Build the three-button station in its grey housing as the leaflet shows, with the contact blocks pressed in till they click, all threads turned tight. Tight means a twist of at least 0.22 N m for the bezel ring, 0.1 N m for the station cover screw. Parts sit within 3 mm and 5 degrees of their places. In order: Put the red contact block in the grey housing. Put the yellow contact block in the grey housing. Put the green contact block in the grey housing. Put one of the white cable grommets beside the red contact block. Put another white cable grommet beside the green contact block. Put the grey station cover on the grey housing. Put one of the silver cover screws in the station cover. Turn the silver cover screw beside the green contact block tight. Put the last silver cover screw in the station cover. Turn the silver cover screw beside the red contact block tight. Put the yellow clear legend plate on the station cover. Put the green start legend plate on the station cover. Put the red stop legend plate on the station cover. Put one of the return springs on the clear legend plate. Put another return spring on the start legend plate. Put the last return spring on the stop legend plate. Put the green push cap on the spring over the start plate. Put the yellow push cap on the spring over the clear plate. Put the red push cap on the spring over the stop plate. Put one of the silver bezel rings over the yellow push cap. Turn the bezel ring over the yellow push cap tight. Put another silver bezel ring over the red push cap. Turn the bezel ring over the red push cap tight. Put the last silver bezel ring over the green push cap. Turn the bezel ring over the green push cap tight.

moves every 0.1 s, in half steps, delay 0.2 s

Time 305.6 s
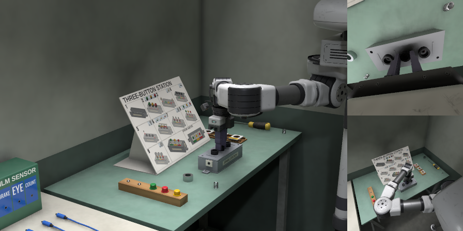C516 R545654674498600500556501583026e553585584

hold
hold
hold
hold
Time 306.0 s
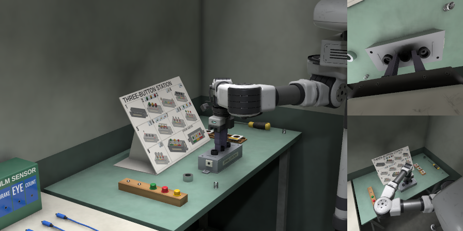C516 R545654674498600500556501583035e553585584

hold
R500486500
R497472497
R486460488500496500500
R471458475500492500494
R443470452500488500500e528494464
R419488432500484500500
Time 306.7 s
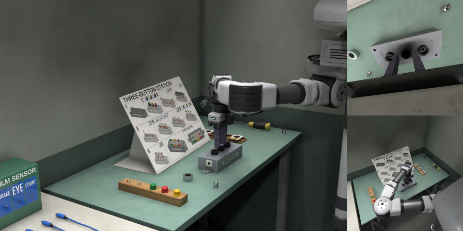C516 R544648673498600500555501584035e555581582

R401500416500480500500
R395502411498478499500
R392502408498478499500
R392500408500478500500
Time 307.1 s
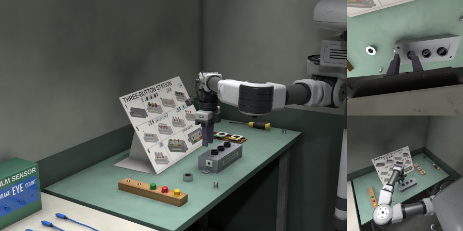C516 R527645658499600500544500590029e562582573

R390500410500478500500
R390500410500478500500
R390502410500478500500e491512508
R390502410499478502500e487514512
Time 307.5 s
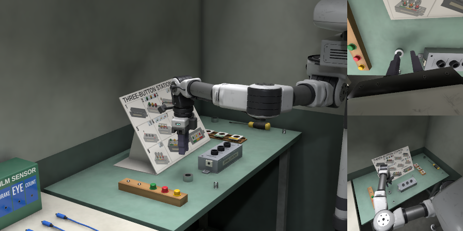C516 R505645639500600500530500595029e564582571

R393504412499478502500
R401510419499478502500
R424532438499484502500
R448552459499490502500
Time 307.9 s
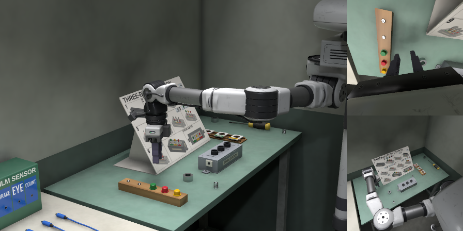C516 R483646621500600500514499599029e560585575

R474550481
R488534495499498502500
R497516500
hold
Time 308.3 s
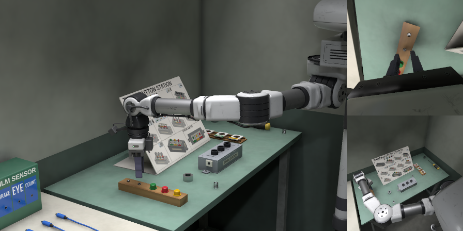C516 R474654613500600500508500600029e557590578

hold
hold
hold
R500508500
R500516500
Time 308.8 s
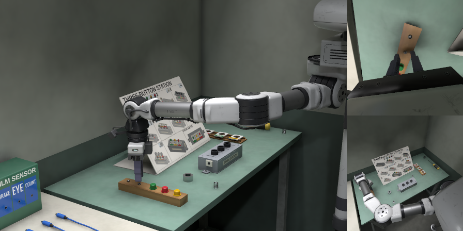C516 R474656613500600500508500600029e557590578

R500522500
R500522500
R500518500
R500510500
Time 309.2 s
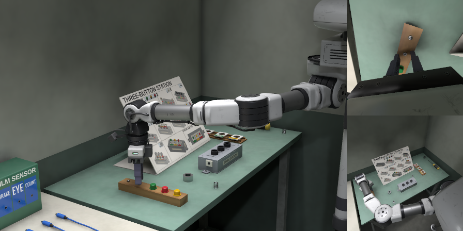C516 R474659613500600500508500600029e557592578

R500504500
hold
R500500500500500500471
hold
hold
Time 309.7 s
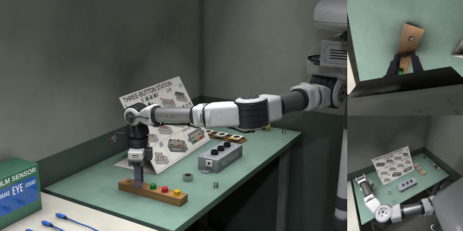C516 R474661613500600500508500600029e557593578

hold
hold
hold
hold
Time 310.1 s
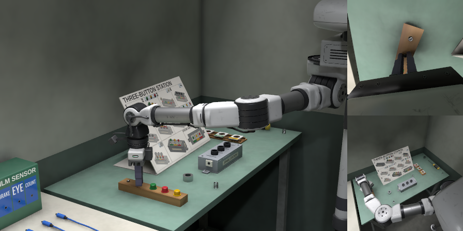C516 R474661613500600500508500600009e557593578

hold
R500486500
R502468501500498500500
R512442510500490500500
R527430523500478500500
R553446545500456500500
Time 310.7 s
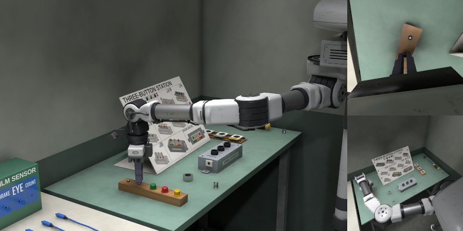C516 R475655614500600500505500600009e557590578

R578474566501436498500
R598494583501420498500
R604498591501414498500
R609500595500410497500e512488489
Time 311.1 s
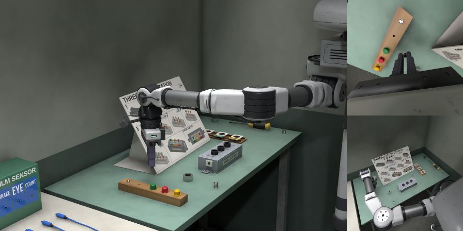C516 R489647626499600500465500594009e562584573

R609502595501408498500e504490498
R609500595500408500500e497492503
R607500590500412500500e490488512
R595500583501422498500
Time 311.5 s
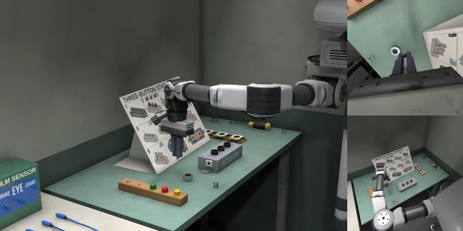C516 R511647645499600500416499554009e564581572

R579504567501434498500
R551508545501456498500
R527514523501476498500
R511516509
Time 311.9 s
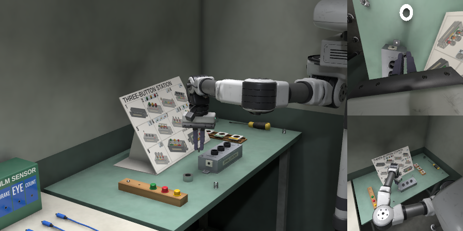C516 R527648659499600500401499512009e560579575

R503516503500498500500
R499510502
hold
hold
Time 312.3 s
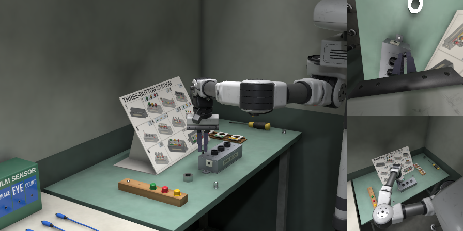C516 R528651660500600500400500508009e560580576

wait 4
R500504500
R500506500498500499500
R499506502
R499506502
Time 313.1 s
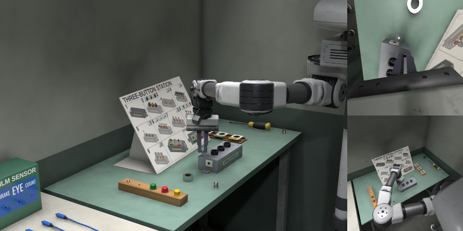C516 R528651660500600500400500508009e559580576

hold
R500504500
R500504500
R500506500
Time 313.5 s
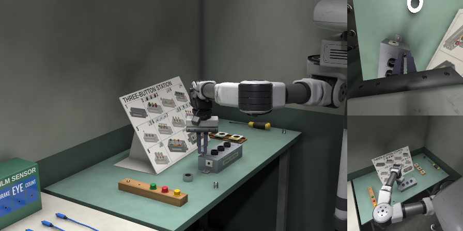C516 R528652660500600500400500508009e559581577

hold
R500504500
R498504499
hold
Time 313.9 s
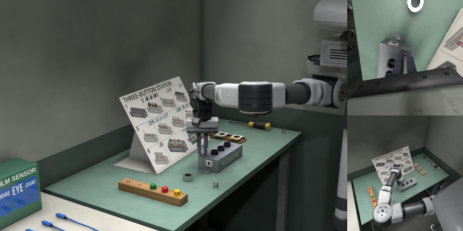C516 R528653660500600500400500508009e559581577

R498502499
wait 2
R498502499500530500500
R498502499500562500500
R498502499500592500500
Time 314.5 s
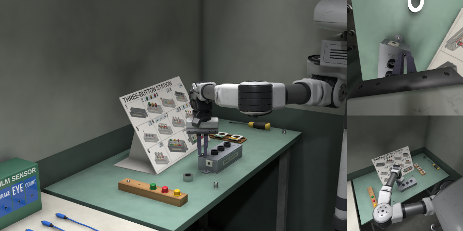C516 R528654660500600500401500514009e559581577

R498502499502612501500
R498502499502624501500e501510498
R497502500500626500500
R497502500500626500500
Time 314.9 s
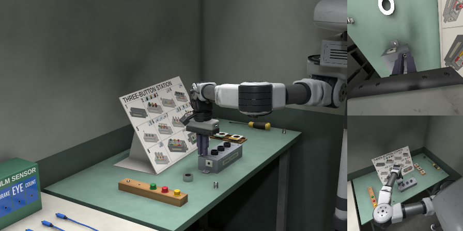C516 R528654660500600500436500577009e559582576

R497502500503626500500
R497502500503626500500
R497502500502626501500
R496502502502626501500e499508502
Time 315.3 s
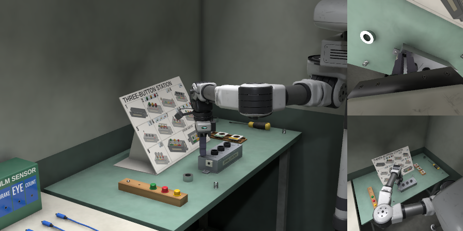C516 R528654660500600500528500596009e559583576

R497502503503626500500
R497502503503626500500
R497502503503626500500
R497502503503626500500
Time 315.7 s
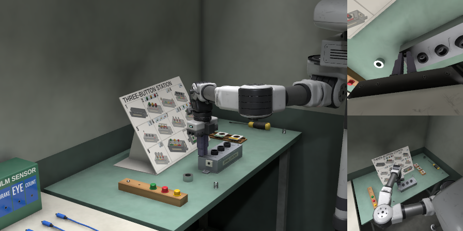C516 R528654660500600500587500550009e559583576

R497502503503628500500e500508500
R499502504503628500500
R499502504503626500500
R500502503503626500500
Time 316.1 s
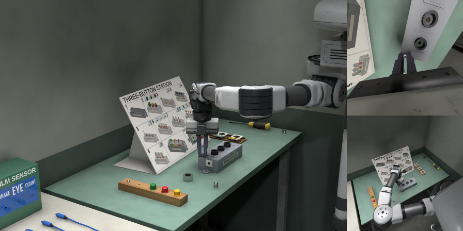C516 R528654660500600500593500464009e559584576

R500502503503626500500
R500502503501626498500
R500502503500626500500e497508503
R500502503501626498500
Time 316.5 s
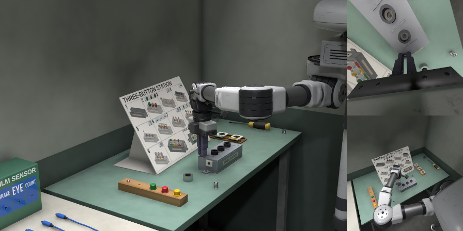C516 R528654660500600500533500406009e559584576

R502502501501626498500
R502502501503626500500
R502502501503624500500
R502502501501606498500
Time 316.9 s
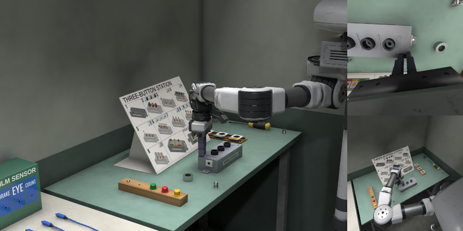C516 R528654660500600500439500421009e559585576

R500502500500582500510
R500502500500548500506
hold
hold
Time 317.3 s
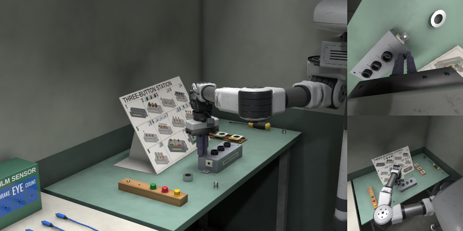C516 R528654660500600500409500458009e559585576

hold
hold
hold
hold
R500500500500468500500
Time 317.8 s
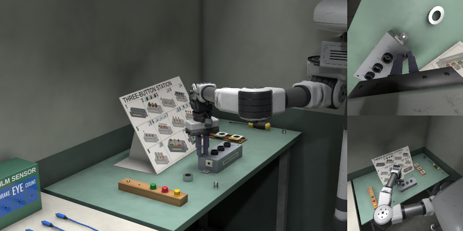C516 R528654660500600500409500459015e559585576

R500500500500432500500
R500500500500400500500e500502500
R500500500500384500500
R500500500500374500500
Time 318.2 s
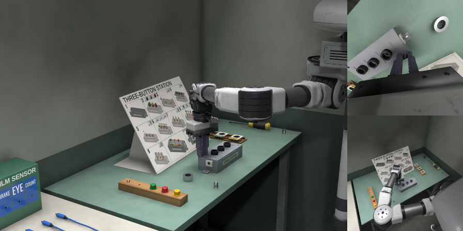C516 R528654660500600500440500420015e559585576

R500500500499372502500e500498500
R500500500497372500500
R500500500500372500500
R500500500500372500500
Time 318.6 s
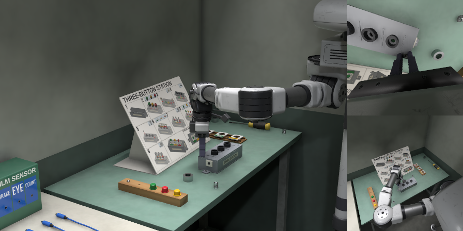C516 R528654660500600500514500401015e559585576

R501500498500372500500e501502498
R500500500500374500500
R500500500500374500500
R500500500500372500500
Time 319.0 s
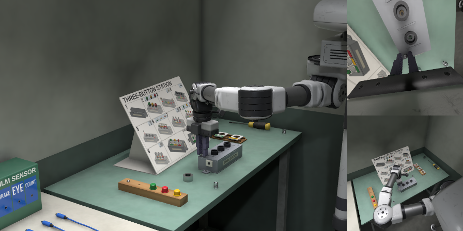C516 R528654660500600500586500449015e559585576

R500498500499372502500
R500500500497372500500e500500497
R500500500500372500500
R500500500500372500500
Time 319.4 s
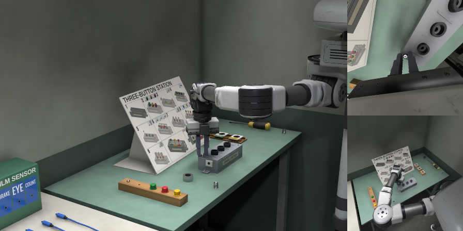C516 R528654660500600500594500535015e559584576

R501500498500372500500
R500500500500372500500
R500500500499372502500
R500498500497374500500e497502503
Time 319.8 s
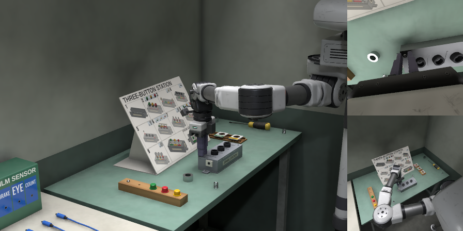C516 R528654660500600500531500595015e559583576

R500500500500374500500
R500500500500372500500
R500500500500372500500
R500500500499372502500
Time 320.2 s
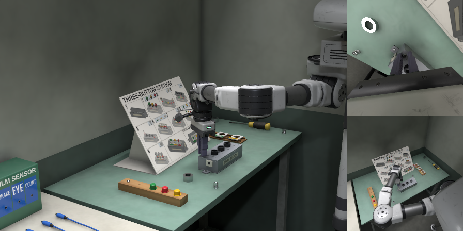C516 R528654660500600500445500584015e559583576

R500500500499376502500
R500498500500390500500
R500498500500410500485
R500500500498446499500
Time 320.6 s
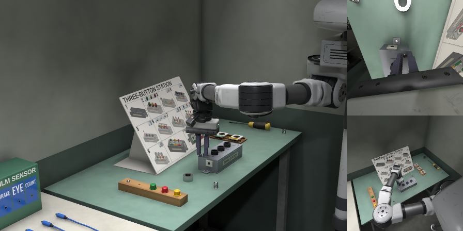C516 R528654660500600500401500514015e559581576

R500500500498478499500
hold
hold
hold
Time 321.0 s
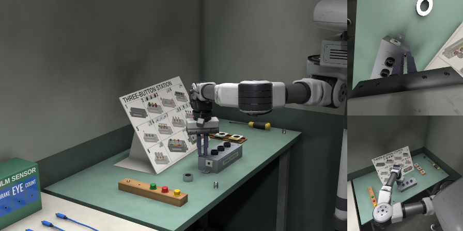C516 R528654660500600500401500489009e559580577

R500500500500506500500
R500500500500534500500
R500500500502566501500
R500500500503598500500e501512498
R500500500501616498500
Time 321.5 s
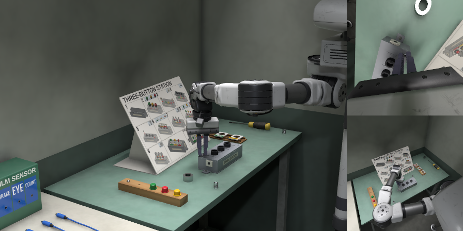C516 R528654660500600500400500505009e559581577

R500500500500626500500
R498500499500628500500
R498500499500628500500
R498500499501628498500
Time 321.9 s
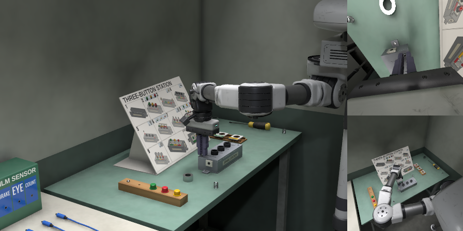C516 R528654660500600500435500576009e559582576

R500500500501628498500e501512496
R499500502502626501500
R499500502502626501500
R499500502501628498500
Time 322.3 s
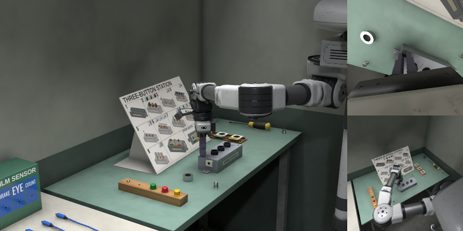C516 R528654660500600500518500598009e559584576

R499500502501628498500
R499500502503628500500
R499500502503628500500
R499500502503628500500
